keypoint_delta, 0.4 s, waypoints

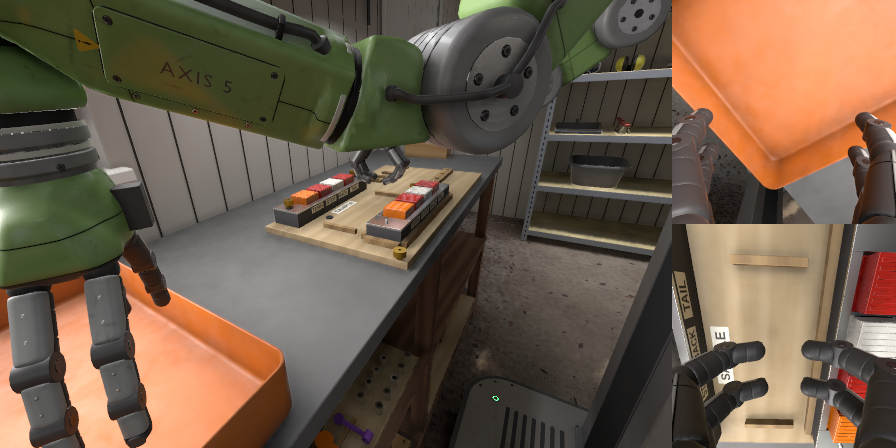R 96 219 737, 1 100 0, 86 -1 -50, 29, tips 19 -22 131, 18 22 131, -18 22 130, -18 -22 131. L -184 185 187, 0 100 0, -38 0 92, 126, tips 18 74 147, 18 -74 147, -18 -74 147, -18 74 147. Base. Camera 1152, -2 40 92, 100 6 0

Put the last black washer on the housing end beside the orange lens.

R462500481495499470498500533t500500500i500500500m500500500r500500500 L500500500 B500500500
